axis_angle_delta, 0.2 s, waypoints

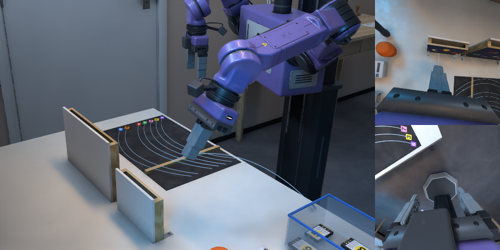R 358 -9 138, 0 0 -100, 0 -100 0, 94. L 600 592 166, 48 1 -88, 20 -97 10, 0. Camera 899 1374 613, -32 -85 -42, -94 34 2

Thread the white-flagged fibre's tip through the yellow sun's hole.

right position: 0.0 0.0 0.0
left position: 3.1 -2.9 -8.6; rotation: 0.14 -0.99 0.00 3.0
